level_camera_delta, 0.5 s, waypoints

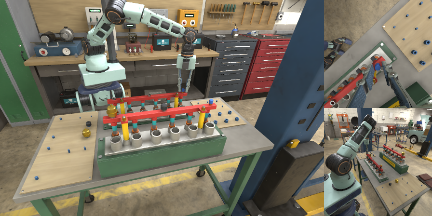R 134 412 868, 0 100 0, 98 0 -19, 26. Base. Camera 567, 1 54 84, 100 -3 0

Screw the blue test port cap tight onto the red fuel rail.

R500500500500500500482 B500500500
